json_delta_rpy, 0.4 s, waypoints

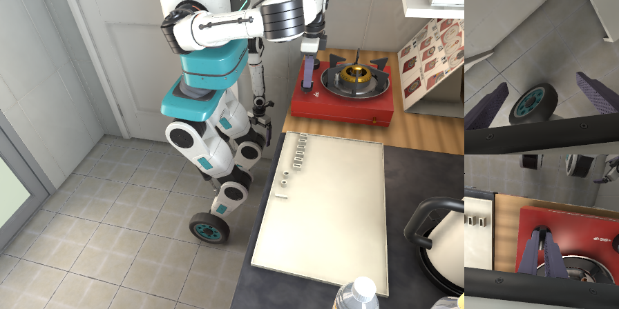R 372 -37 901, 0 0 -100, -1 100 0, 11. L 100 319 288, -2 -6 -100, 88 -48 1, 128. Base. Camera 463 -1016 1512, -27 67 -69, 95 30 -8

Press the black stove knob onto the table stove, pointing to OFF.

{"right": {"position": {"x": 0.1, "y": 0.5, "z": -10.7}, "rotation": {"roll": 0.0, "pitch": -0.1, "yaw": 0.0}, "grip": 0.00}, "left": {"position": {"x": -0.1, "y": 0.0, "z": 0.0}}, "base": {"forward": -0.1, "left": 0.0, "turn_left": 0.0}}
